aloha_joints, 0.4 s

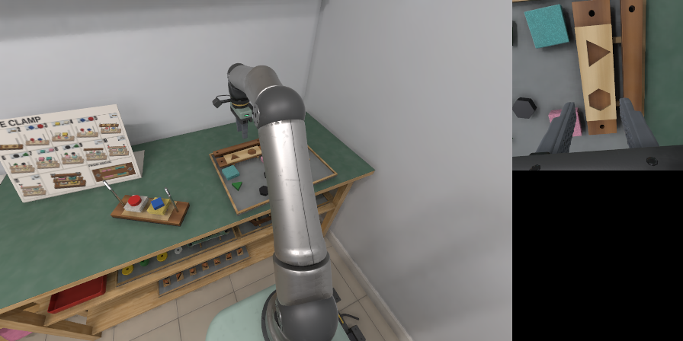R joints 13 41 8 65 -5 75 -98, 666 -101 914, 0 0 -100, 100 4 0, 46. Torso joints 380. Base. Camera 7 118 1393, 64 -28 -72, -39 -92 0
[0.234, 0.709, 0.137, 1.128, -0.093, 1.306, -1.714, 0.42, 0.380, 0.000, 0.000, 0.000]

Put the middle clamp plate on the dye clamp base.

[0.237, 0.759, 0.135, 1.221, -0.101, 1.164, -1.707, 0.56, 0.380, 0.000, 0.000, 0.000]
